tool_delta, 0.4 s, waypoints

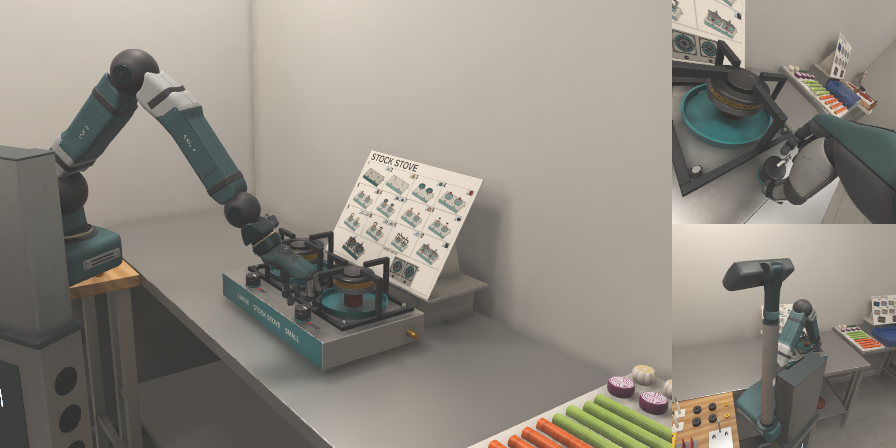R -65 582 1347, 9 98 15, 86 0 -51, 28, tips 15 17 124, 15 76 125, 7 43 74. Base. Camera 695, 0 29 96, 100 -1 0

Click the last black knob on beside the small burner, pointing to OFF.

R498481489502485479501t500500500i500500500m499500501 B500500500
